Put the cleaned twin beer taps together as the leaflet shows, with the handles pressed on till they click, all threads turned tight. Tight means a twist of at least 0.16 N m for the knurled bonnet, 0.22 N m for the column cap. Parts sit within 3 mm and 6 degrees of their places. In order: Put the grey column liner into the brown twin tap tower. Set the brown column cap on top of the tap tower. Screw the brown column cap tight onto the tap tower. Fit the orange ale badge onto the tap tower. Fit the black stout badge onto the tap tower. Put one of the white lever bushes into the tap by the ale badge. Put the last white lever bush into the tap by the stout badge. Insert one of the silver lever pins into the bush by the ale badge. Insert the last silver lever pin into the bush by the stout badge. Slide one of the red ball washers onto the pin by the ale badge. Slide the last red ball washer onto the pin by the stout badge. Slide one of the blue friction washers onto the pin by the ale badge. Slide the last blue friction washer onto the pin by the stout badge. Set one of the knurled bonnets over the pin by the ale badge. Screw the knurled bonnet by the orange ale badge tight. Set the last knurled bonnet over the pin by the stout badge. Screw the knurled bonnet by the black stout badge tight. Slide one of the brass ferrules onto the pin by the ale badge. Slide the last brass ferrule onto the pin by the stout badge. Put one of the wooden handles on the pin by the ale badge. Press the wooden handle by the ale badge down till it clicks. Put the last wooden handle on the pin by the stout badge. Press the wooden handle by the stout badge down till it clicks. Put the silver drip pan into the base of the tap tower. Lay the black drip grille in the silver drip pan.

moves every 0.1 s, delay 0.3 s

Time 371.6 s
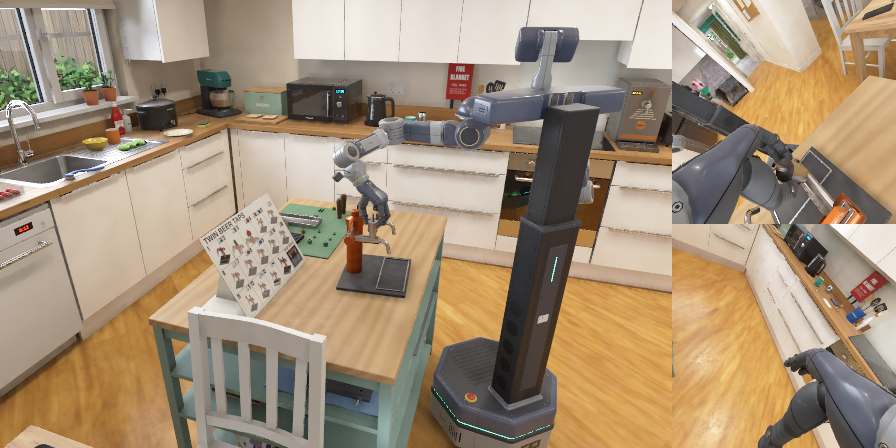C524 R737650750500600500464500593096t515488623i521606624m504606625r487607622l472604602e741657678 L531651596500600500424500565026t516475624i524434625m506433625r490460560l479460554e554594678

L501500499500545501500r500499498e519483521
L501500499499540500500e511472512
L501501499500536500500r500499499l500499499e502459500
L501501499500532500500
L501500499500528501500
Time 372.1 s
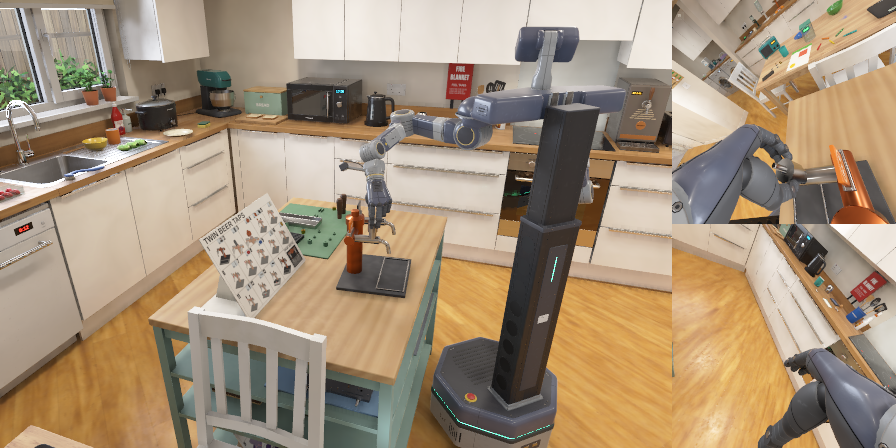C524 R737650750500600500464500593096t515488623i521606624m504606625r487607622l472604602e741656678 L530651596500600500500500600026t516475624i524434626m506433625r490459557l478459552e565586691

L502501499500526500500r499498499e494484491
L502501499500527500500e494518498
L502501498501533500500e490554499
L501500499501539501500e485559488
L500500499500544501500
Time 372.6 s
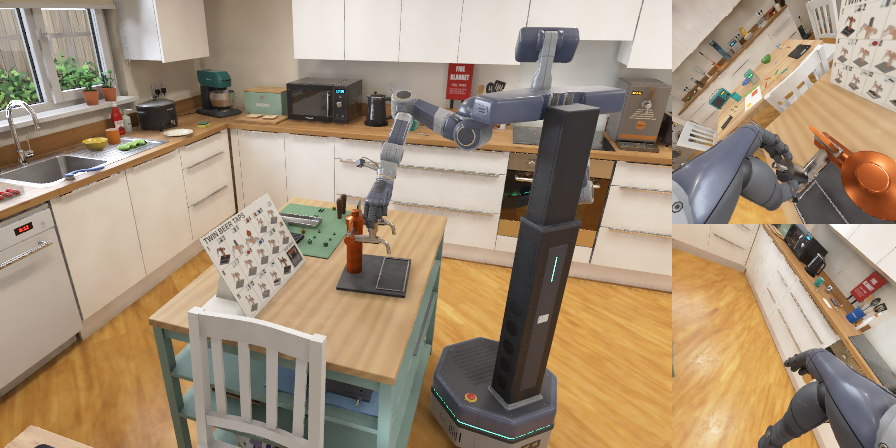C524 R737650749500600500464500593096t515488623i521606624m504606625r487607622l472604602e741657678 L531651596500600500553500585026t516475624i524434626m506433625r490457556l478458551e562576688

L500500498500546501500e472521461
L501500498501532501500
hold
L501500499501502500500
hold
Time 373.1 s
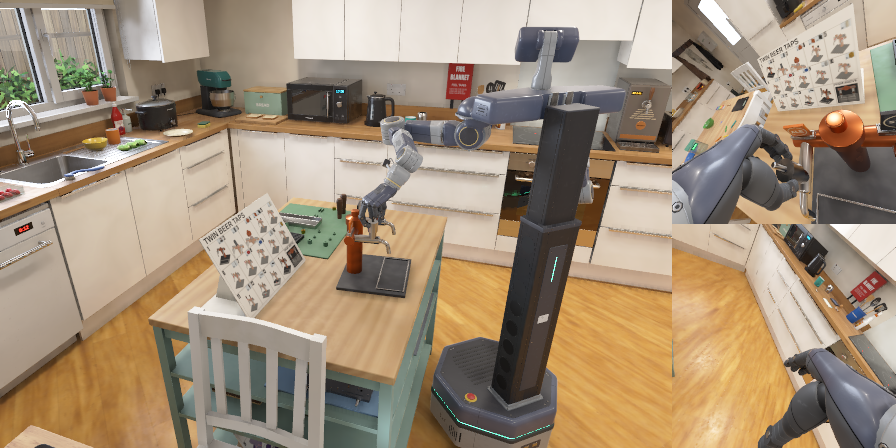C524 R737650749500600500464500593096t515488623i521606624m504606625r487607622l472604602e742657678 L530652596500600500596500528026t516475624i524434626m506433625r490457555l478458551e552595675

Lt499482495i498510497m500507497
Lt500493498i499504499m500503499
Lt500501500i500499500m500499500
Lt500502500i500498500m500498500
Lt500503500i500497500m500497500
Lt500504500i500496500m500496500
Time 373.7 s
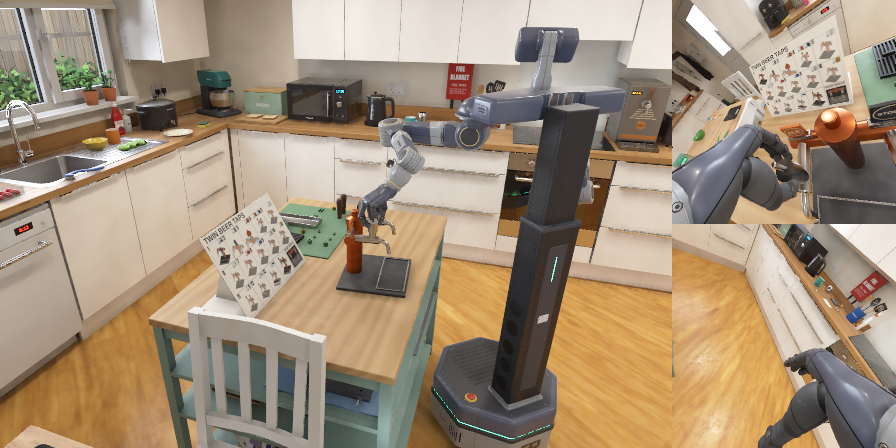C524 R737650750500600500464500593096t515488623i521606624m504606625r487607622l472604602e742657678 L531652596500600500596500526029t516476624i524433626m506432625r490457555l478458551e552595674

Lt500505500i500492499m500494500r500502504l500501503
Lt499503500i500494499m500496500
Li500497500r500502507l501502506
L500499499r500500504
Lr500500504l500500503
Ll500500502
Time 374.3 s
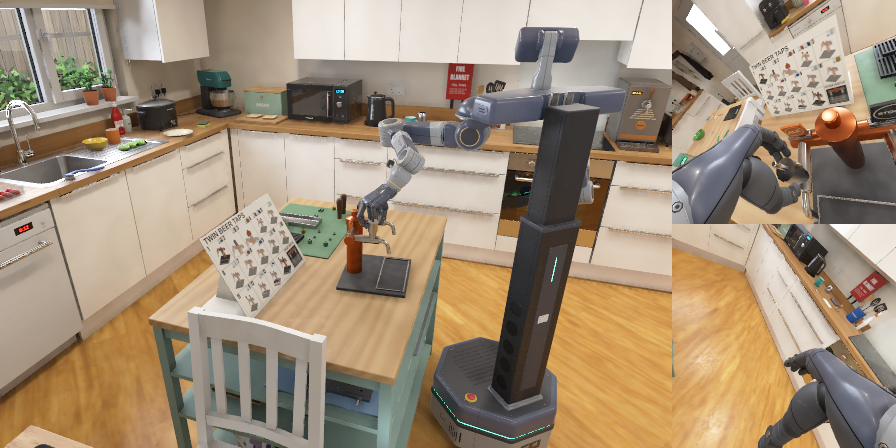C524 R737650750500600500464500593096t515488623i521606624m504606625r487607622l472604602e742657678 L531652596500600500596500526041t516481624i524425625m506426625r490459559l478459554e552595674

L500500499500499499500m500499501r500500502
L500500499500484499500r500500502
L501500500500465500500l501500501e523489534
L502500500500459500500r500501501
L502500500500461500500r500501501e520473527
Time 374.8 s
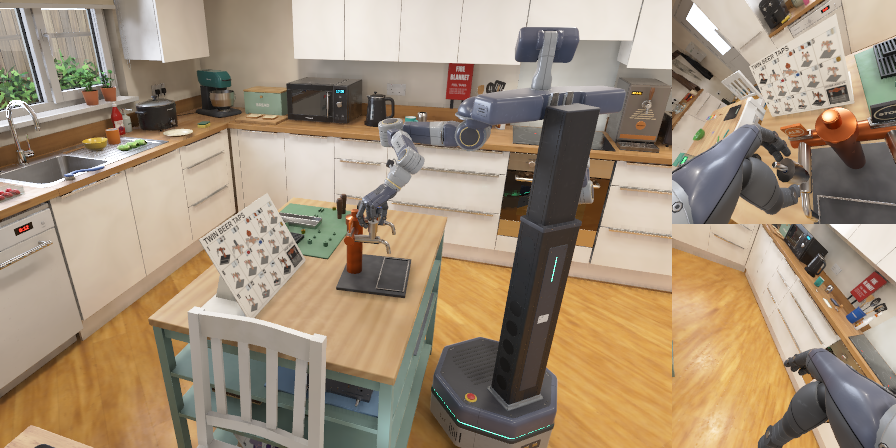C524 R737650749500600500464500593096t515488623i521606624m504606625r487607622l472604602e742657678 L530652595501600500595499530041t515481624i524425626m506425625r490459564l478461558e553595677

L501500499500463500500
L500499499499466500500
L499499498499469499500
L499500499500470500500e507514508
L500500499500466500500e507540506
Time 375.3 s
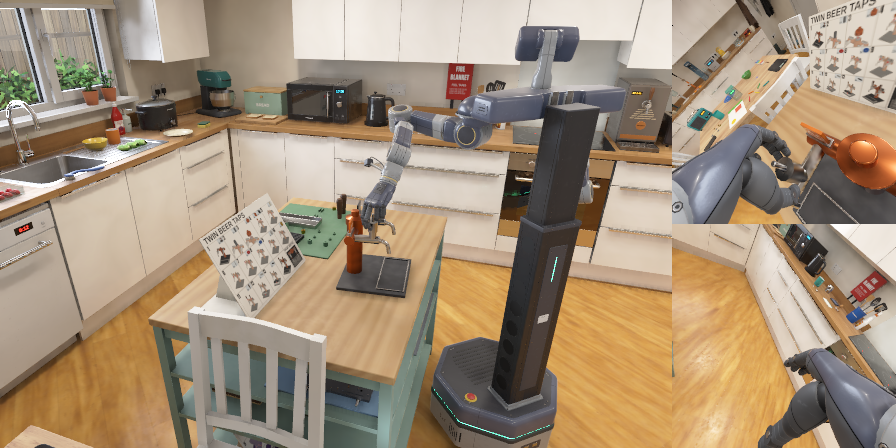C524 R737650750500600500464500593096t515488623i521606624m504606625r487607622l472604602e741656678 L531652596500600502551498586041t515481624i524425626m506425626r490460566l479461559e563583690

L501499499500463500500
L502499498500459500500
L502500498500455500500
L501500498500453500500
L500500498500452500500e474500470
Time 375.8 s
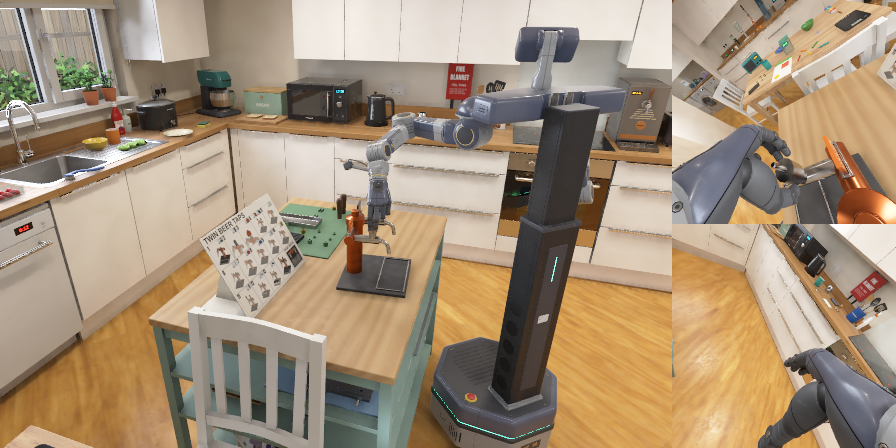C524 R737650750500600500464500593096t515488623i521606624m504606625r487607622l472604602e741657678 L530651596500600501490499599041t515481624i524425626m506425626r490460566l479461559e564596690

L501500499500452500500e472490466
L501500500501453500500e473486463
L501500500501453501500e475487460
L501499499500453501500e478485459
L501499499501465500500
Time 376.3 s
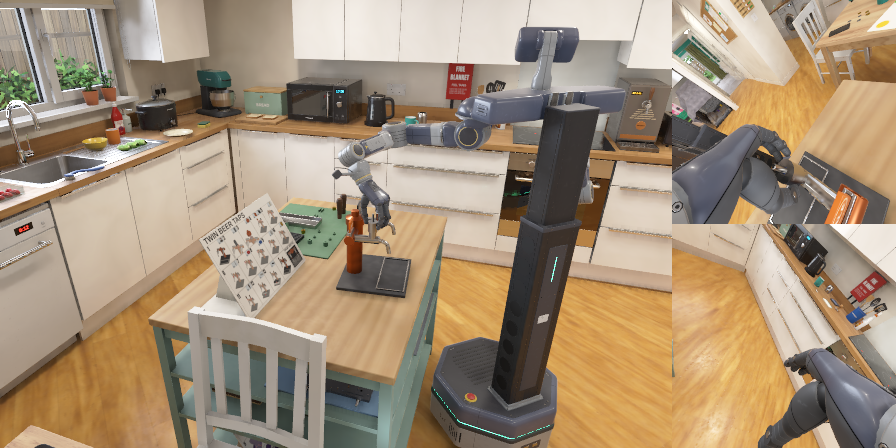C524 R737650749500600500464500593096t515488623i521606624m504606625r487607622l472604602e741657678 L531652596500600500416500554041t515481624i524425626m506425626r490460566l479461559e551596673

L501499500501485500500e494492486
L501500500
hold
hold
hold
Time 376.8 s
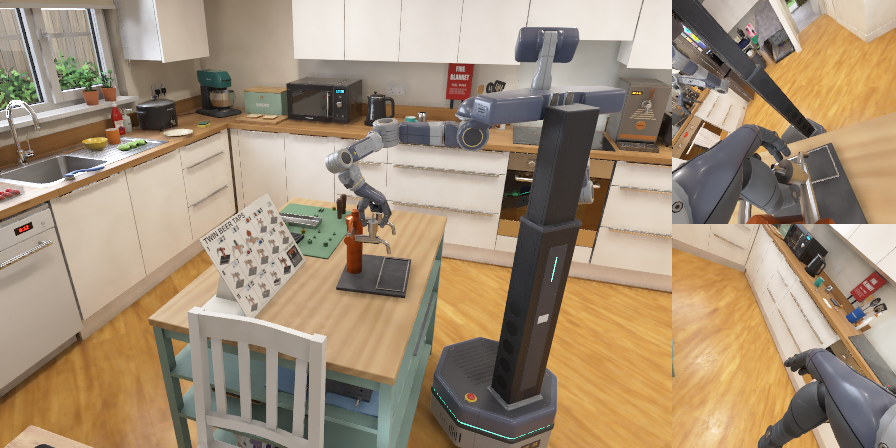C524 R737649749500600500464500593096t515488623i521606624m504606625r487607622l472604602e741656678 L531652596500600500400500498041t515481624i524425626m506425626r490460566l479461559e545591661

hold
L501500498
hold
hold
Li500502500m500502500
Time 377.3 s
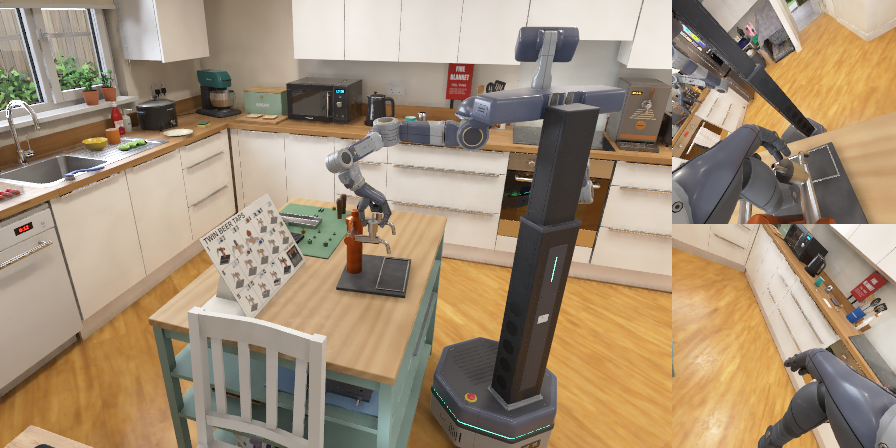C524 R737650749500600500464500593096t515488623i521606624m504606625r487607622l472604602e741656678 L531652596500600500400500499041t515481624i524425626m506425626r490460566l479461559e545591660

Lt500495501i500506500m500506500
Lt500495501
Lt500495500i500506500m500506500
Lt500494500i500506500m500506500
Lt500499500i500506500m500506500
Li500506500m500501500
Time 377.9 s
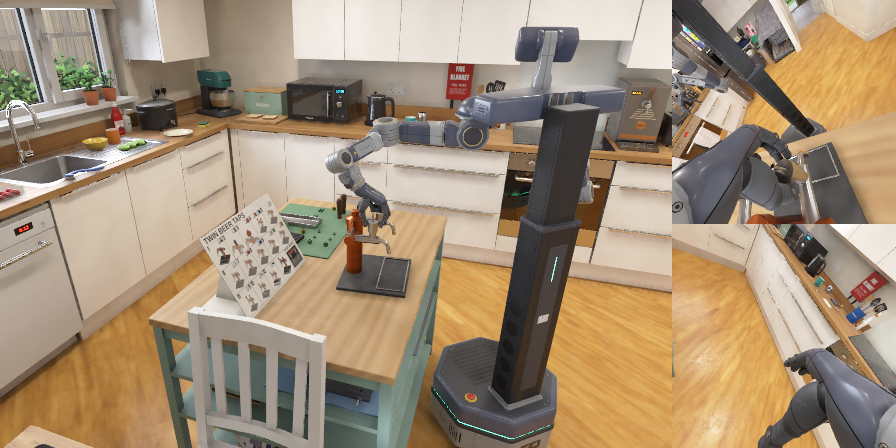C524 R737650749500600500464500593096t515488623i521606624m504606625r487607622l472604602e741656678 L531652596500600500400500499032t515478625i524431626m506431626r490460566l479461559e545591660

Lt500492498i499503499m500504498
Lt501483496i499506498m500507497r500500498l500500498
Lt502478494i498508497m500510496r500500497
Lt501483496i499507498m500508497l501500497
L501500499500512501500r500500497
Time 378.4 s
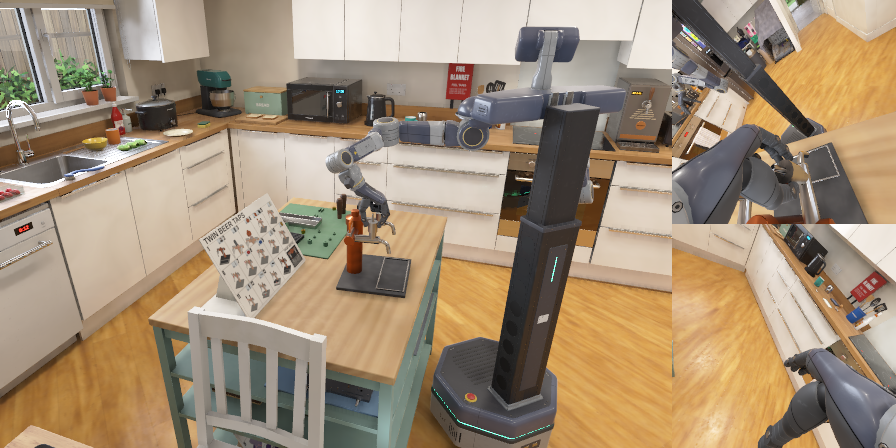C524 R737650749500600500464500593096t515488623i521606624m504606625r487607622l472604602e741656678 L531652596500600500400500499027t515476625i524435626m506433626r490460566l479461559e545591660

L501500499500532501500r500500497l501499498e513505530
L501500499500544500500t501483496i499508498l500500498
L501500499500546500500t501482495r500500497l500500498e522506539
L501500499500547500500t501480494i498509497m499509496l500500498
L501500499500547500500t501478493i498510497m499510496r500499497l500499498e527500537
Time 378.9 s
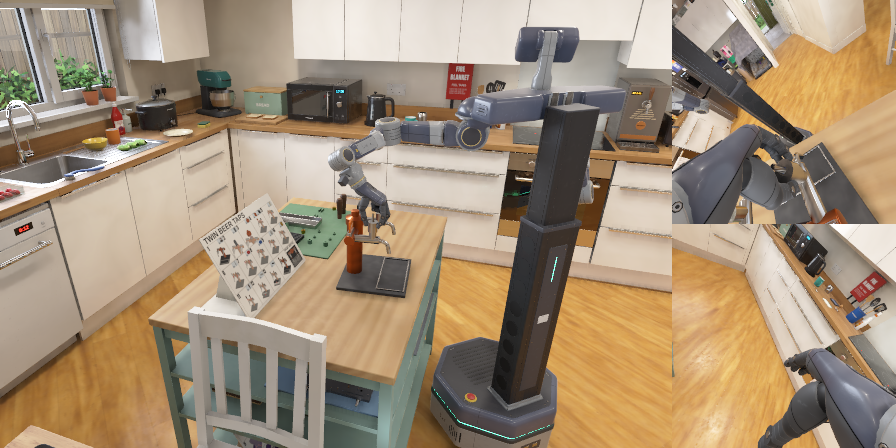C524 R737650750500600500464500593096t515488623i521606624m504606625r487607622l472604602e741657678 L531652596499600500408499539026t516476625i524435626m506434625r490460561l479460555e550594671

L501500499500547500500t501477493l500499498
L501500499500547500500r500499498l500499498e523489527
L501500499500544500500r500499498
L501500499500539500500e509471510
L501500499500535500500e502458501
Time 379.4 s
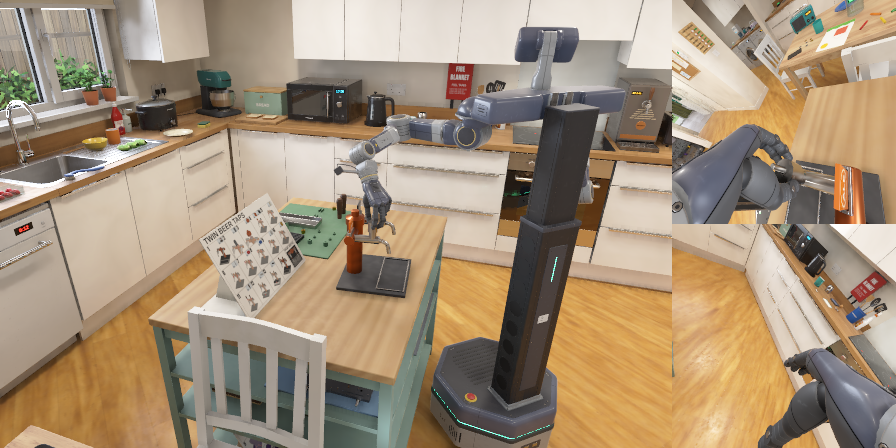C524 R737650750500600500464500593096t515488623i521606624m504606625r487607622l472604602e741657678 L530652596499600501473499596026t516475624i524436625m505434625r490459558l478459552e563592689

L501500499500531500500r500498499l500499500
L501500499500528500500
L502500499501526500500t499478494e494490493
L502501499501528501500e493525498
L502500499501534501500e490555498
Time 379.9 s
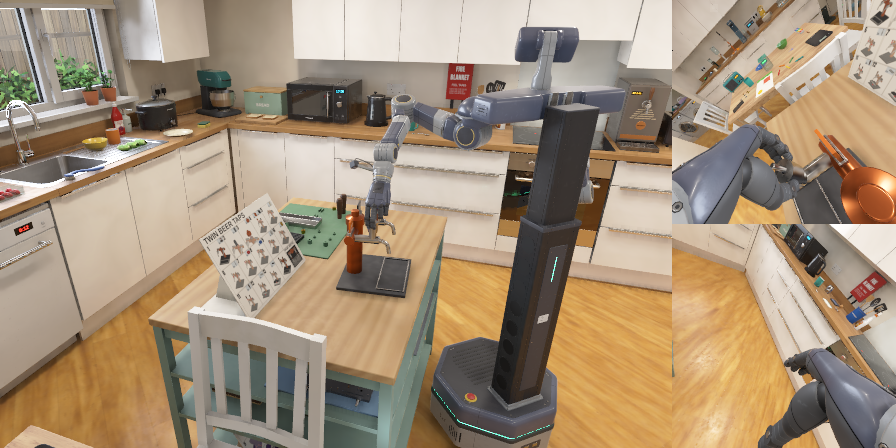C524 R737650750500600500464500593096t515488623i521606624m504606625r487607622l472604602e741657678 L530652596501600500537499593026t517475624i524435626m505434625r490457556l478458551e563573688

L501500499500540501500e485555485
L501500499500545501500
L501500499501544501500t497479493i498512496
L501499498501528501500e482509472
L501499498501510500500
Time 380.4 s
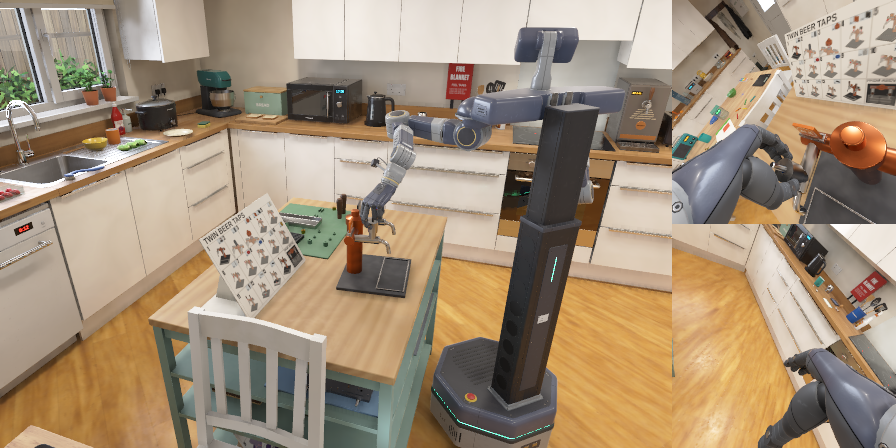C524 R737650750500600500464500593096t515488623i521606624m504606625r487607622l472604602e741657678 L530652596501600499587499549025t517474624i524435626m505434625r490457556l478458551e556593681

hold
hold
Lt498484496i499509498m501508498
Lt499495499i500503499m500503499
L501499498t500501500i500499500m500499500
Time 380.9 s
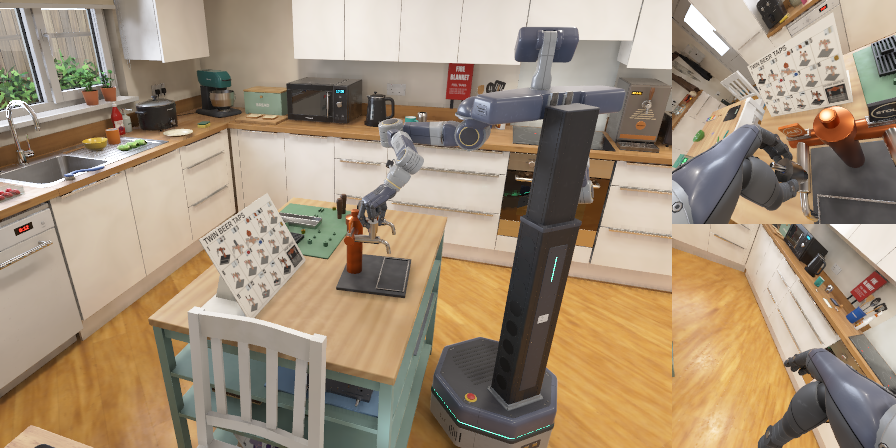C524 R737650750500600500464500593096t515488623i521606624m504606625r487607622l472604602e741657678 L530652596501600499597499526025t516475624i524435625m505434625r490457556l478458551e552596674

Lt500502500i499498500m499498500
Lt500503500i499497500m500497500
L500500499t500504500i499496500m500496500
Lt499505500i500492500m500494500r500502504l501502503
Lt499503500m500495500l500501503
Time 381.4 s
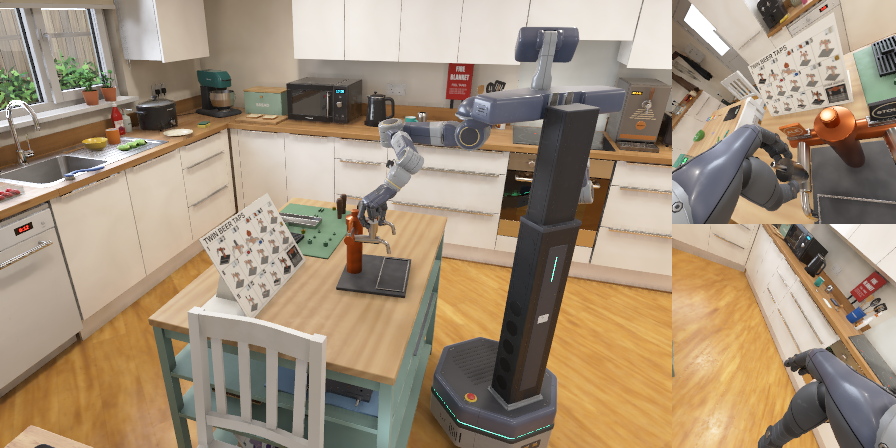C524 R737650750500600500464500593096t515488623i521606624m504606625r487607622l472604602e741657678 L531652596501600500597499526031t516477624i524432626m505431626r490457556l478458551e552596674

Li500496500r500502507l500501504
Lm501499500r500500504l500501502
Li500501500r500500503l501502504
Lr500500502
L501499499500496501500l501501503
